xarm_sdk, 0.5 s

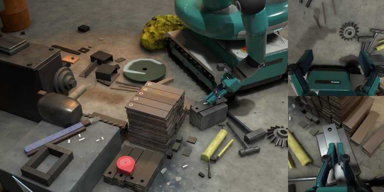R 329 -331 113, -11 -74 -67, -99 15 0, 5. L 571 -39 285, 0 0 -100, 0 -100 0, 96. Camera 1208 -979 929, -74 30 -60, 39 92 -3
right.set_servo_cartesian([329.3, -330.6, 113.0, 180.0, -48.3, -98.6])
right.set_gripper_position(43)
left.set_servo_cartesian([571.4, -38.6, 284.8, 180.0, 0.0, 0.0])
left.set_gripper_position(850)

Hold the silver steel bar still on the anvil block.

right.set_servo_cartesian([329.3, -330.6, 110.1, 179.8, -47.8, -98.5])
right.set_gripper_position(204)
